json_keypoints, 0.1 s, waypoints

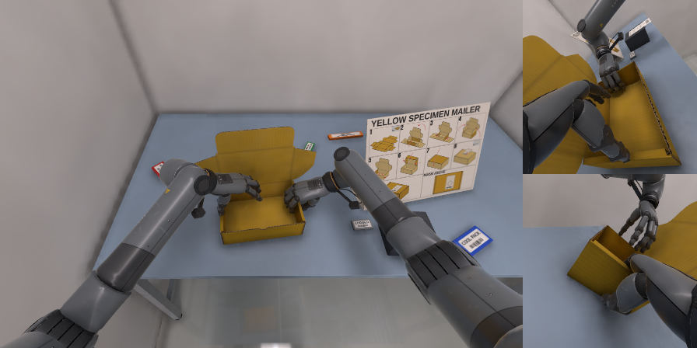R 560 -112 798, -1 29 -96, -8 96 29, 6, tips 17 36 122, 25 58 123, 6 59 124, -14 62 120. L 527 64 880, 7 -11 -99, -43 90 -13, 96, tips 17 12 122, 29 -106 123, 6 -107 124, -18 -107 121. Base. Head 0 50. Camera 119 1 1494, 65 0 -76, 0 -100 0
{"right": {"points": [560.6, -145.8, 913.3, 560.6, -123.8, 794.6, 558.6, -99.2, 802.0], "thumb": [17.2, 36.4, 122.0], "index": [24.5, 58.0, 123.4], "middle": [5.6, 59.2, 123.9], "ring": [-13.9, 61.7, 120.3]}, "left": {"points": [519.0, 77.7, 998.9, 502.3, 116.3, 872.5, 551.7, 12.4, 887.4], "thumb": [17.3, 11.8, 121.5], "index": [29.1, -105.9, 123.4], "middle": [5.6, -107.1, 124.5], "ring": [-17.9, -106.5, 120.9]}, "base": [0.0, 0.0, 0.000], "head": [0.001, 0.872]}

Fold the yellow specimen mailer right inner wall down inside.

{"right": {"points": [565.7, -146.7, 910.1, 564.4, -122.2, 792.2, 562.9, -102.8, 798.0], "thumb": [18.5, 46.3, 119.5], "index": [24.5, 54.0, 122.3], "middle": [5.6, 58.0, 123.5], "ring": [-13.9, 60.8, 120.1]}, "left": {"points": [524.6, 77.2, 996.0, 506.9, 115.8, 869.7, 556.3, 11.9, 884.2], "thumb": [20.7, 8.1, 122.1], "index": [29.2, -106.1, 124.0], "middle": [5.6, -106.9, 124.6], "ring": [-18.1, -106.7, 120.9]}, "head": [-0.007, 0.872]}
